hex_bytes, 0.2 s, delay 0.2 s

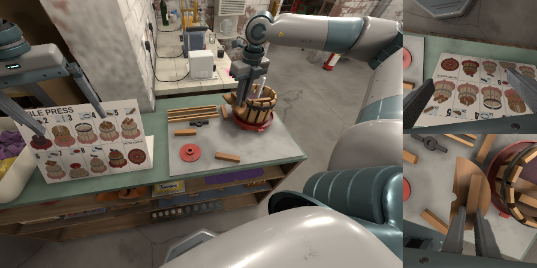R 165 392 508, 0 100 0, 92 0 39, 15. L -333 275 277, 0 100 0, -90 0 -44, 128. Base. Camera 610, 0 76 64, 100 0 0

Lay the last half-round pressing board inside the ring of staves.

8499E26AD8058044FCFFD800800800800800800000800800800
